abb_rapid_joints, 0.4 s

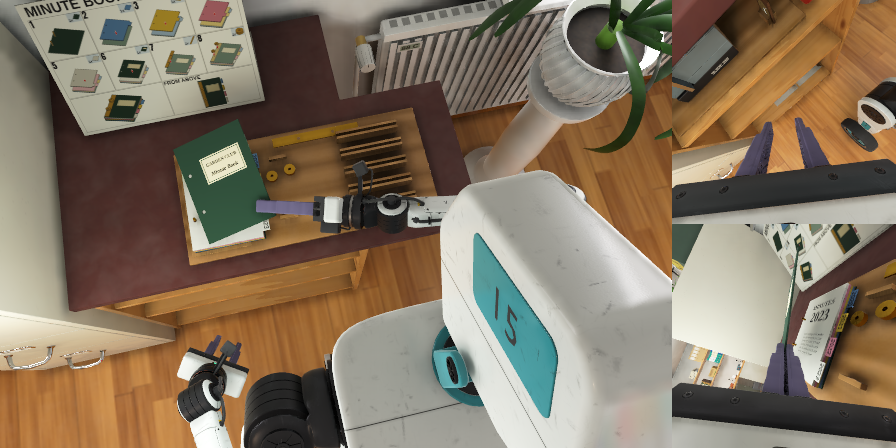R joints 48 14 -87 91 -17 -8 141, 433 231 909, 32 93 -17, 21 -24 -95, 2. L joints -54 15 27 123 -136 54 -53, 199 389 691, 40 -8 -91, -53 -83 -16, 37. Torso joints 381. Base. Camera 97 161 1913, 26 -6 -96, -22 -98 0
T_ROB_R: MoveAbsJ [47.5,14.0,-87.0,91.1,-17.4,-8.1,140.7], vmax, fine, tool0;
T_ROB_R: g_MoveTo 2.0;
T_ROB_L: MoveAbsJ [-54.5,15.1,27.1,122.7,-136.3,53.9,-53.4], vmax, fine, tool0;
T_ROB_L: g_MoveTo 37.0;
Set_torso [380.7];
Set_base [0.0,0.0,0.0];

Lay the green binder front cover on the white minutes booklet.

T_ROB_R: MoveAbsJ [38.3,5.9,-83.3,87.8,-20.8,-18.8,145.5], vmax, fine, tool0;
T_ROB_R: g_MoveTo 0.3;
T_ROB_L: MoveAbsJ [-54.5,15.1,27.1,122.7,-136.2,53.8,-53.5], vmax, fine, tool0;
Set_base [-0.2,-0.1,0.0];
